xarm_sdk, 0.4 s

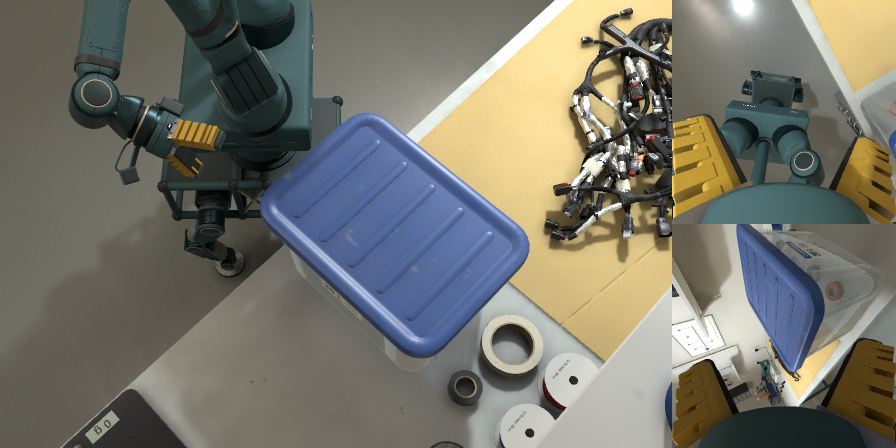R 47 -473 342, 85 -24 -47, -45 13 -88, 87. L 392 -36 416, 0 0 -100, 0 -100 0, 87. Camera 275 -1086 1364, -2 43 -90, 100 0 -3
right.set_servo_cartesian([47.0, -473.1, 342.3, -118.1, 0.2, -105.9])
right.set_gripper_position(847)
left.set_servo_cartesian([391.5, -36.0, 415.7, 180.0, 0.0, 0.0])
left.set_gripper_position(848)

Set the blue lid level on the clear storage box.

finish()
